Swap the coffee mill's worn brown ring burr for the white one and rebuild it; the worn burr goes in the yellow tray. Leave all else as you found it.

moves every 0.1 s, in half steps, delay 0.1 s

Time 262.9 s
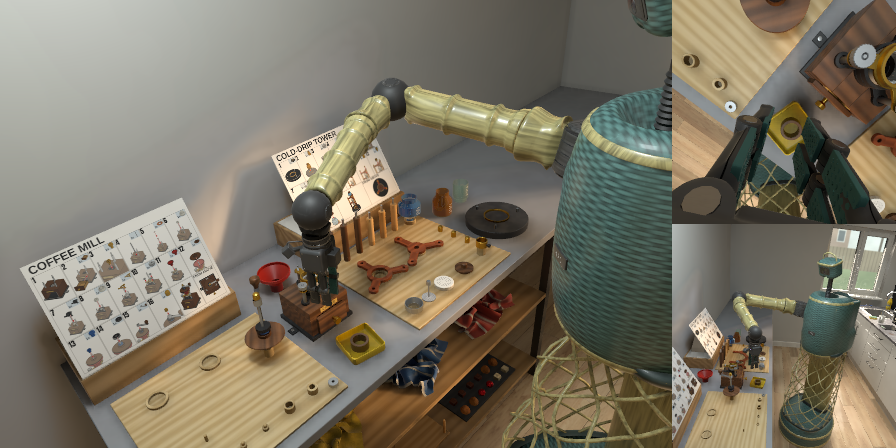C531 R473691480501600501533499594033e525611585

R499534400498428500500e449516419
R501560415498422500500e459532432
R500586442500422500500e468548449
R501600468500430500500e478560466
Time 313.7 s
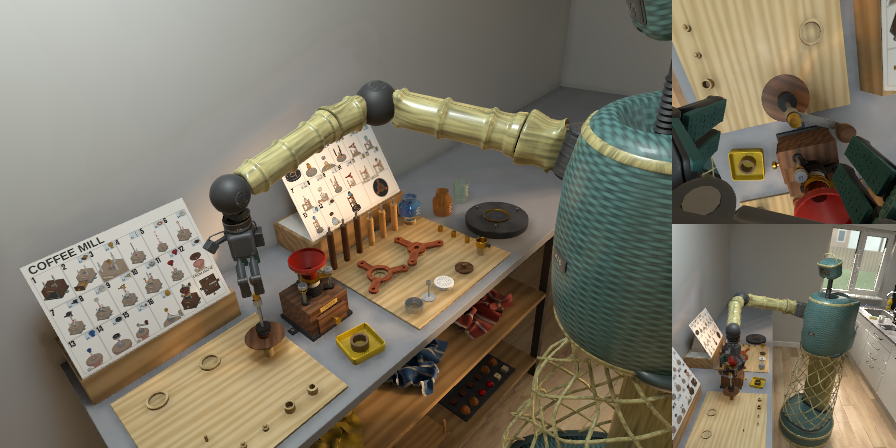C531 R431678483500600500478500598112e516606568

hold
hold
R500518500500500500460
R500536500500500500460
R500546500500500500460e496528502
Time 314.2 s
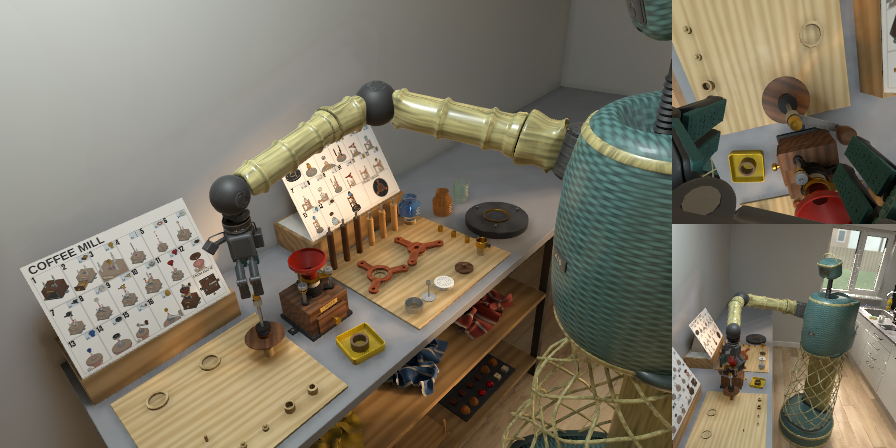C531 R431679483500600500478500598112e515607568

R500546500500500500461
R502540500
R500526498
R500512498
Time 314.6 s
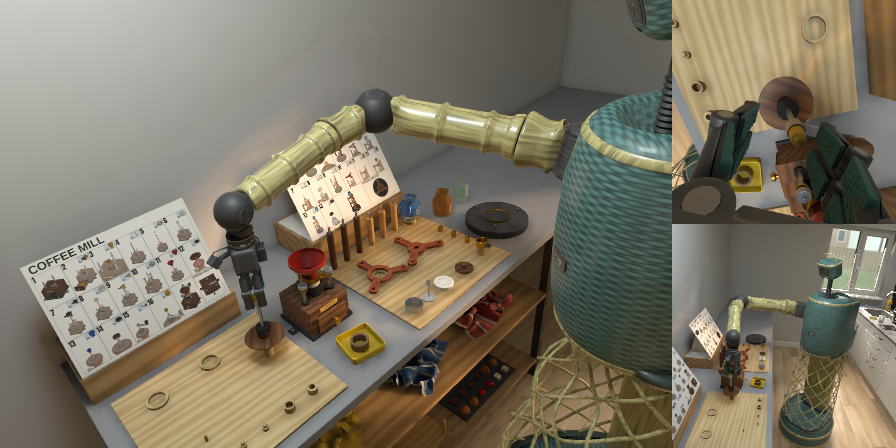C531 R431689483500600500479500598062e514611568

hold
hold
hold
R502498500500500500460
R502498500500500500460
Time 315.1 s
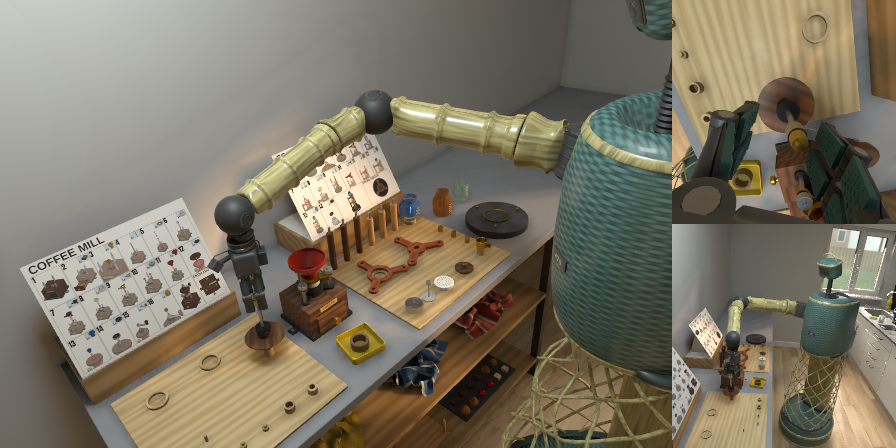C531 R430690483500600500479500598062e514612567

R500500500500500500460
R500500500500500500460
R500500498500500500475
hold
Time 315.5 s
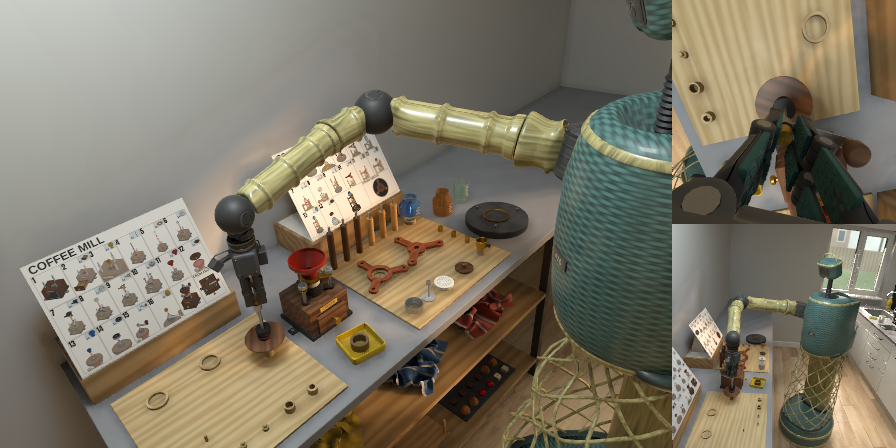C531 R431690483500600500479500598014e514612568

hold
hold
R502490500
R502476500
R500456500e504486504
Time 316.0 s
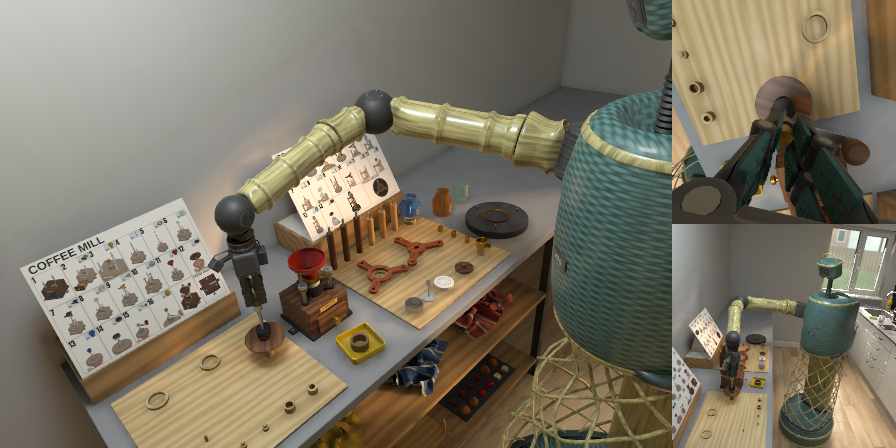C531 R431690483500600500478500598013e514612568

R502444498
R502432498500506500500
R502420498500516500500e508464501
R502408500500524500500e508460499
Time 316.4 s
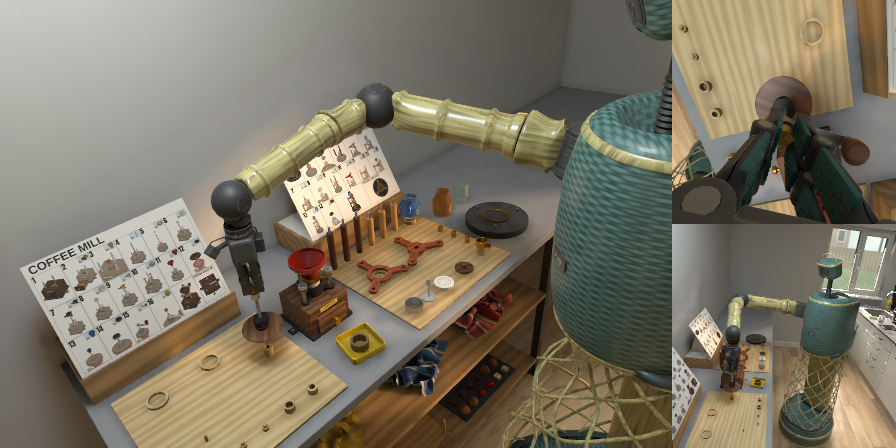C531 R431679483500600500480500598013e515607568

R502402500500526500500e510454497
R500396500500528500500e509450493
R502398500502528500500e509452491
R506402503502530500500e514452497
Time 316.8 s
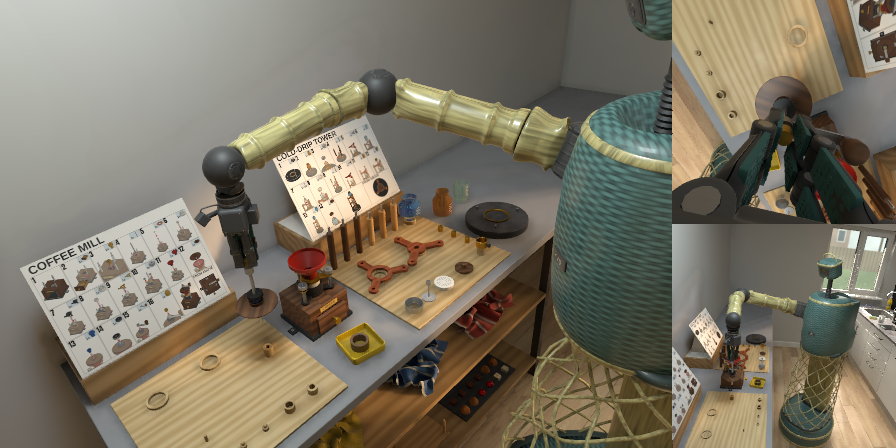C531 R431659484500600499499501600013e517597568

R516406516500534500500e521452508
R530422535500534500500e531462531
R546446555500534500500
R558470568500534500500
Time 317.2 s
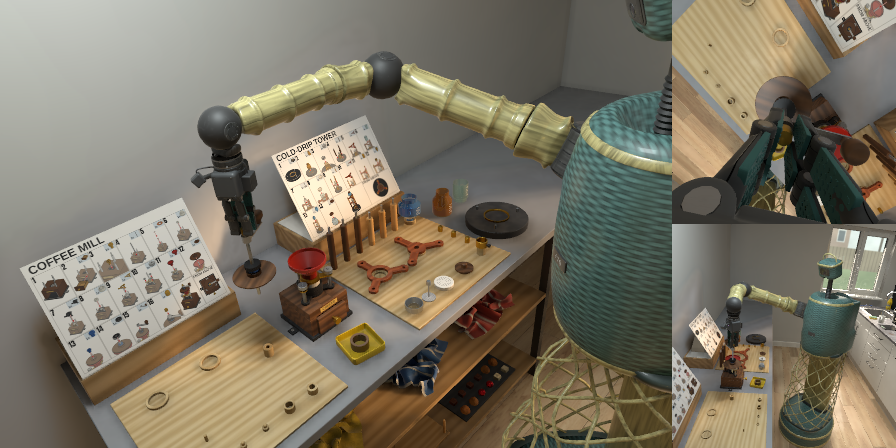C531 R434640487500600500523500597013e522588570

R562488576500532500500e557494578
R564496576500528498500e559504578
R565500578500528498500e560506576
R562504576500528498500e562508574
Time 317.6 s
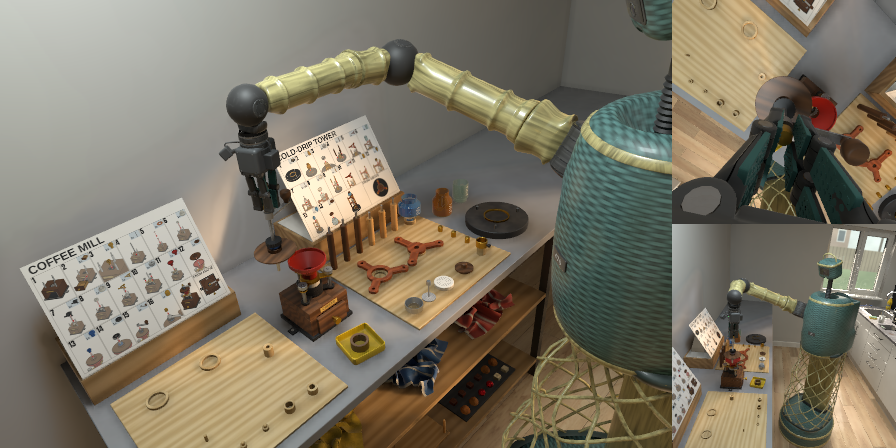C531 R447636503499600500546501589013e534586586

R562512574500530498500e562512570
R548532557500530498500e548518553
R527560531500530498500e526524533
R509566509502524498500e506524515
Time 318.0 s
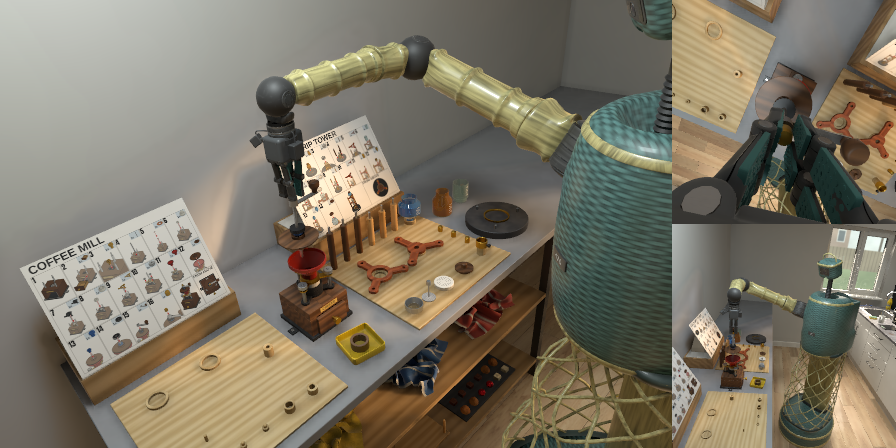C531 R459639518499600499564501577013e547589601

R502552500502514500500
R502528498500508500500
hold
hold
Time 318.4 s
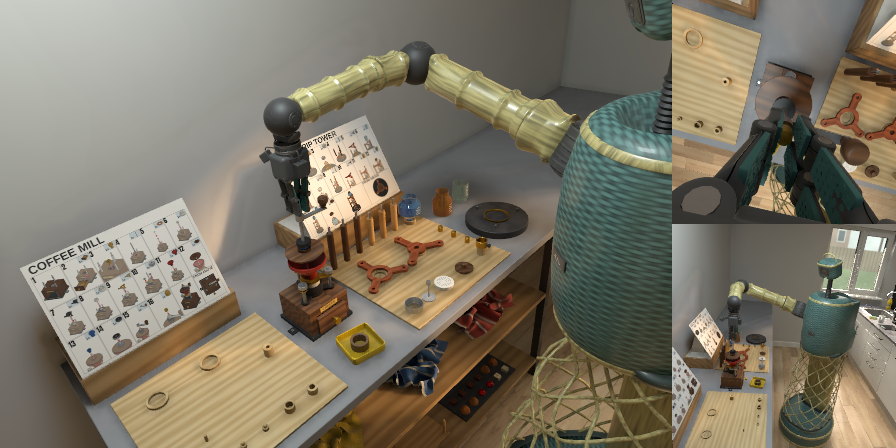C531 R460651520500600500574500568013e548592603

hold
hold
hold
hold
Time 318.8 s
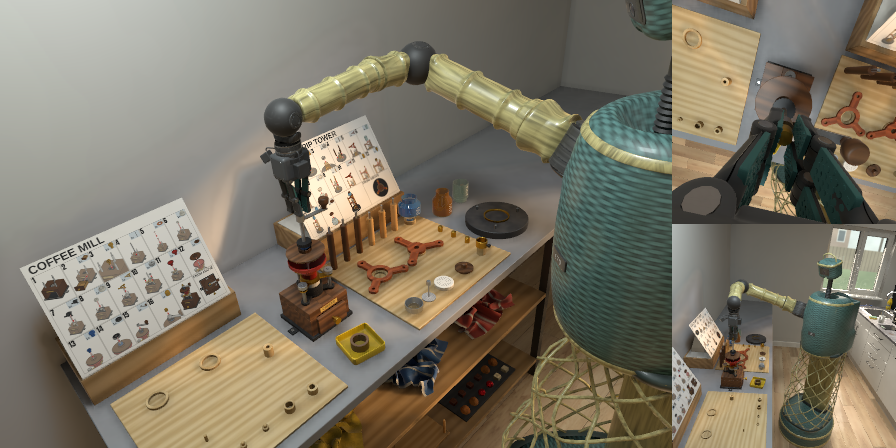C531 R460651520500600499574500568013e548592603

R500502498502500500500
R500508498
R500510498502500498500
R502508498
R502508498
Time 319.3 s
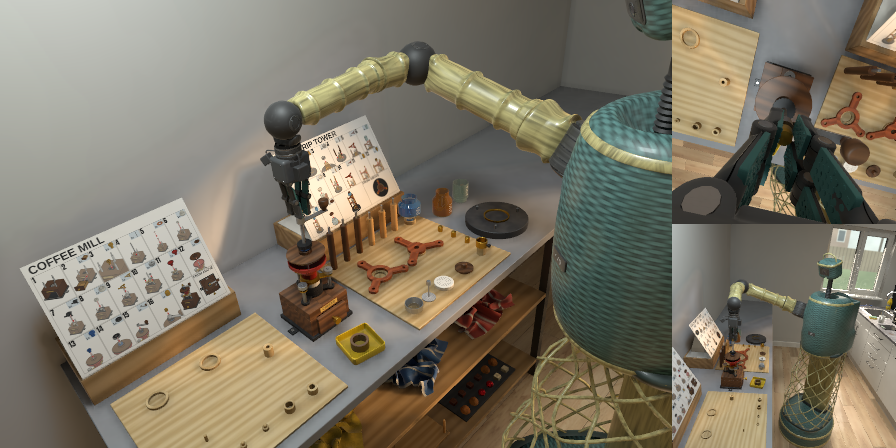C531 R460653520501600500574499568013e547593603

R502508498
R500508498
R500508498
R502510500
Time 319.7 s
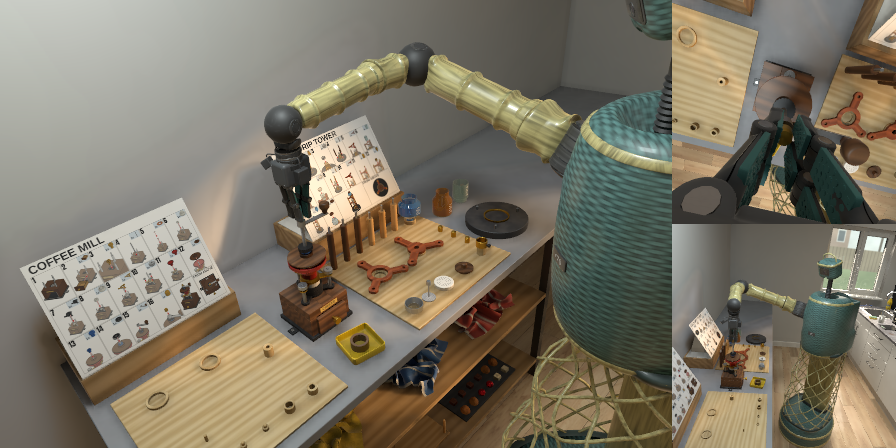C531 R460655519501600500574499568013e547593603

R502510500
R502508500
R500508498
R500510498
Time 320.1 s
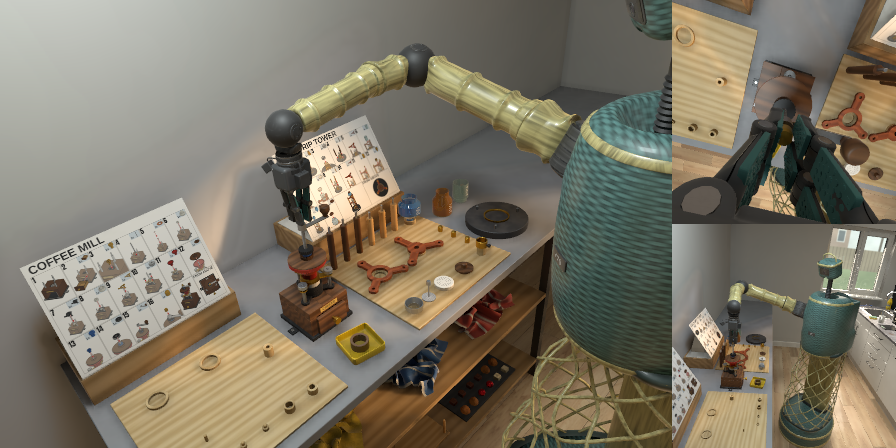C531 R460658520501600500574499568013e547594603

R500510498
R502508498e498510502
R502508498
R500508500
